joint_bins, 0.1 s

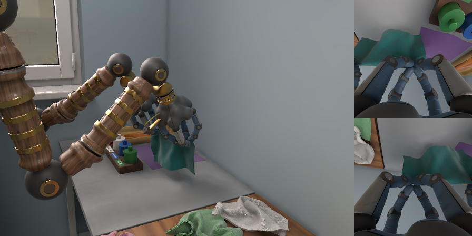R joints -4 6 16 132 6 -108 -56, 614 -318 964, 50 1 -86, 59 73 35, 8, tips 0 -15 175, 13 -2 174, -1 12 174, -12 0 173. L joints -22 22 -24 111 -7 -106 0, 610 -147 954, 46 -11 -88, -62 66 -41, 6, tips 0 14 175, 12 2 175, -1 -11 174, -12 0 176. Torso joints 393. Base. Camera -47 -1023 1341, 63 72 -30, 76 -65 3

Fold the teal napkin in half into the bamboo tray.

128 125 128 131 127 129 130 0 128 128 128 128 128 128 128 128 128 128 128 128 127 128 126 128 127 129 126 0 128 128 128 128 128 128 128 128 128 128 128 128 128 128 128 128
